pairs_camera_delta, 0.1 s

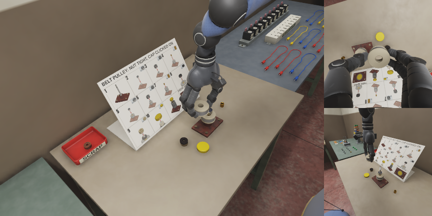R 136 -6 817, 5 74 67, -86 38 -35, 48, tips 0 -35 176, 15 35 178, -15 36 178. Base. Camera 743, -7 -74 -67

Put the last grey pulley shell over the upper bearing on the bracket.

position x=+27 y=-36 z=+32 rotation rx=+0.4 ry=+0.3 rz=-0.3 grip=-15 thumb thumb_x=+0 thumb_y=+14 thumb_z=-4 index index_x=+0 index_y=-11 index_z=-2 middle middle_x=+0 middle_y=-12 middle_z=-3 | base forward=+0 left=+0 turn_left=+0.0
